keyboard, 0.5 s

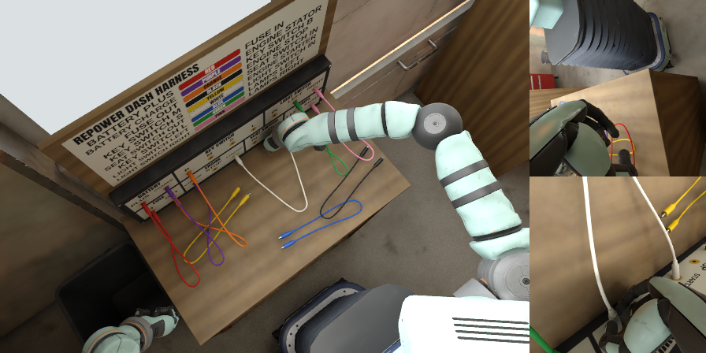R 31 1036 460, 12 67 73, -71 57 -41, 4, tips 17 28 90, 16 51 93, 5 38 52. L -237 931 4, -38 80 47, -91 -42 -2, 10, tips 14 -23 90, 14 -56 91, 5 -36 63. Base. Camera 1075, 0 95 31, 100 0 0

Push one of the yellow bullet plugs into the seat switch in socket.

R> a12 r24 s58 k1 q1 j5 z7 thumb -2 -4 0 index -2 4 -1 middle 0 -1 8
